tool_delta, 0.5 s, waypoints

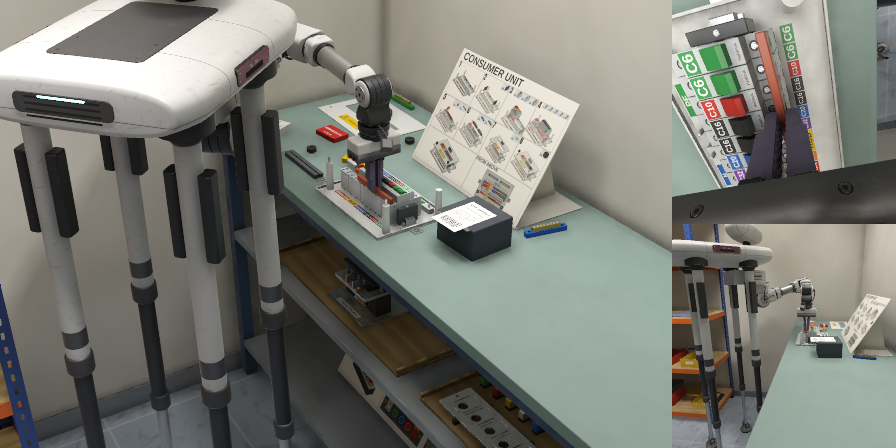R 60 1000 1912, 0 100 0, -87 0 -50, 6. Base. Camera 1077, -1 50 87, 100 3 0

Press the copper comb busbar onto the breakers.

R500500504500500500494 B500500500
